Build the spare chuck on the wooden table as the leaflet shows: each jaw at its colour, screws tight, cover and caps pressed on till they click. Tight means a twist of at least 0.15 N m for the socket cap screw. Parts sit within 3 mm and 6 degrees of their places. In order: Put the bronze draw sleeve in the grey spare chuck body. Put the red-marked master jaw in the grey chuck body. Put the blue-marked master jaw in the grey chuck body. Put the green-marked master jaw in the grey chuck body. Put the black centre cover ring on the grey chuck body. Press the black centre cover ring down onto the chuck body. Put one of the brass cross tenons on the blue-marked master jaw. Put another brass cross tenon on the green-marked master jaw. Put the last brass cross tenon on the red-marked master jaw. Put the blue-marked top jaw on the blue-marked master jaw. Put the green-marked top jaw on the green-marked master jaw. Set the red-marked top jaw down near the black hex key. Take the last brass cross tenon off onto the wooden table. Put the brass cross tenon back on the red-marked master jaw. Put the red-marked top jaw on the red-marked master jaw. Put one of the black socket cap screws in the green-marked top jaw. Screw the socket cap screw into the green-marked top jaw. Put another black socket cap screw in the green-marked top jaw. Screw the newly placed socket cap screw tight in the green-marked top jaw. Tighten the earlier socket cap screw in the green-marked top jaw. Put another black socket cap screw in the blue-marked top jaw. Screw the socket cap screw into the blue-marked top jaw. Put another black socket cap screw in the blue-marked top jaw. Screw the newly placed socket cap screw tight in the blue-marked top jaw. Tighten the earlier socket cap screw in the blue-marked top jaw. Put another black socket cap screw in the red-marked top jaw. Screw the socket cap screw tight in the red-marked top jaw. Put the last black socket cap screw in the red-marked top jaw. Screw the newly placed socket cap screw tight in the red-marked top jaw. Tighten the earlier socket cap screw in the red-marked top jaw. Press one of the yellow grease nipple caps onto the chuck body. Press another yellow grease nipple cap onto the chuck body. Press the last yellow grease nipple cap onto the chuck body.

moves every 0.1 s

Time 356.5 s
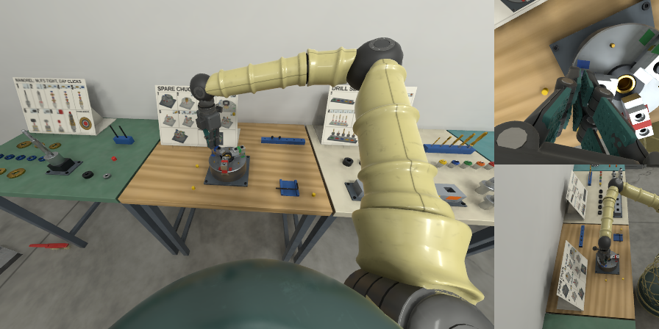C545 R465611396500600500565500424004e580531370 E485545

R500500500500540500505
R500500500500501500500e501500500
R500500500500465500500e504511504
R500500500500451500500e504515505
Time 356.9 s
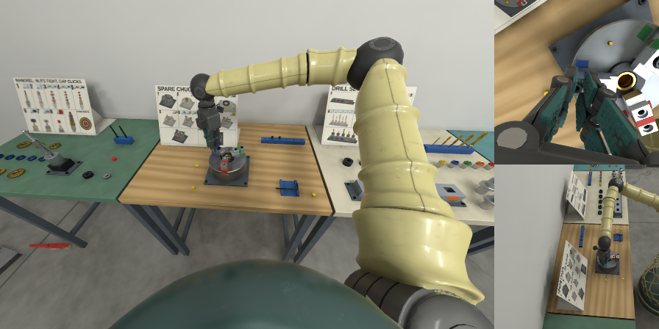C545 R465611396500600500574500432011e580530370 E485545

R500500499501448500500e503514504
R500500500501448500500e503513504
R500500500500453499489
R499500500500488499500e499503501
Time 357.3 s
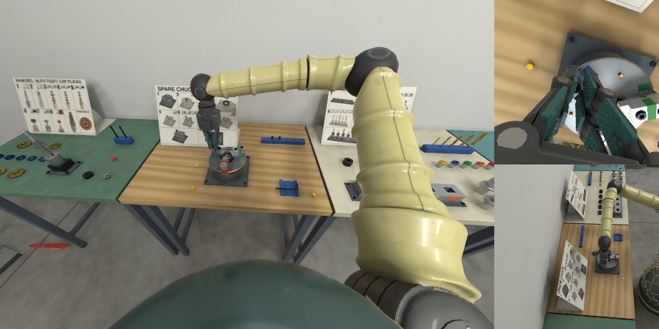C545 R465611396500600500600500494007e581535372 E485545

R499500499500528500500
R500500500500548501500e497490497
R499500500500553501500e497489497
R499500500500553500500
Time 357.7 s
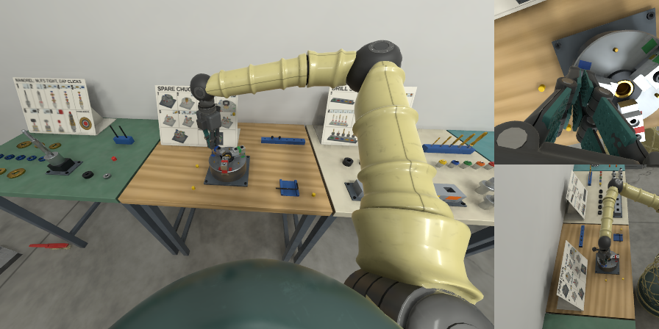C545 R465611396500600500579500439003e580532371 E485545

R500500500500552500510e496485495
R500500500500526500505
R500500500500483500500e502506502
R500500500501457500500e503512504
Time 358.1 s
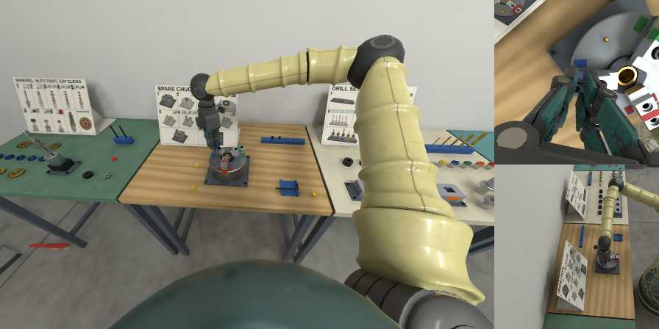C545 R465611396500600500558500419010e579529370 E485545

R500501499500449500500e504513504
R500500500500448500500e503513504
R500500500500448499500e503513504
R499500500500464499489
